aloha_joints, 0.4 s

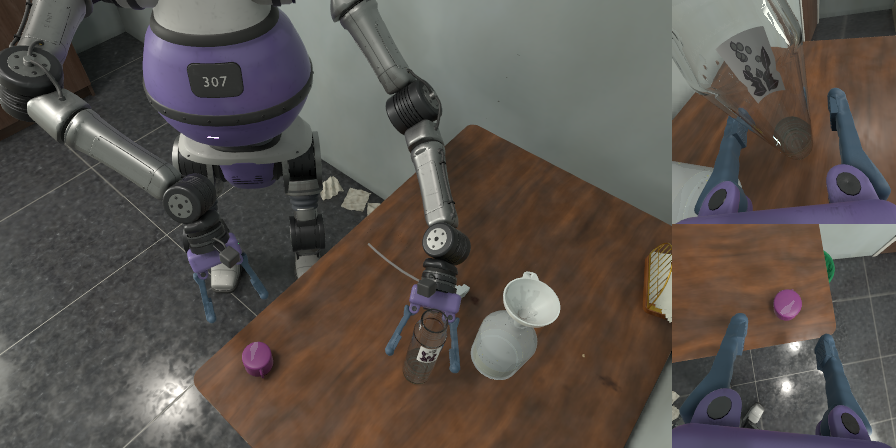R joints 87 2 -114 65 -111 41 -122, 640 58 125, 50 27 -82, 40 -92 -6, 85. L joints 42 32 -33 47 92 -25 -54, 746 388 88, 85 -29 -43, -33 -94 -1, 100. Torso joints 256. Camera 1074 215 908, -61 3 -79, 5 100 0
[0.740, 0.562, -0.571, 0.826, 1.604, -0.443, -0.944, 1.00, 1.520, 0.030, -1.987, 1.134, -1.944, 0.713, -2.132, 0.85, 0.256]

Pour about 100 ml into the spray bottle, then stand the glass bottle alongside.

[0.651, 0.694, -0.602, 1.047, 1.517, -0.417, -0.733, 1.00, 1.520, 0.030, -1.987, 1.135, -1.944, 0.713, -2.131, 0.85, 0.256]
